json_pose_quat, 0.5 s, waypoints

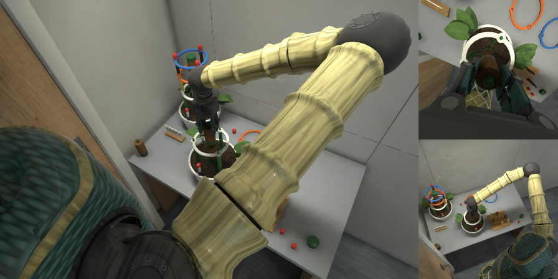R 634 -29 313, 0 0 -100, -4 -100 0, 42. Base. Camera 37 -346 1051, 56 30 -77, 37 -93 -10
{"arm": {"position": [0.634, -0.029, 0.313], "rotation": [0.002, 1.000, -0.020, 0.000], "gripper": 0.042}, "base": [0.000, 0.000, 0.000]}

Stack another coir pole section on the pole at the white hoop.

{"arm": {"position": [0.634, -0.029, 0.312], "rotation": [0.001, 1.000, -0.020, 0.002], "gripper": 0.033}}
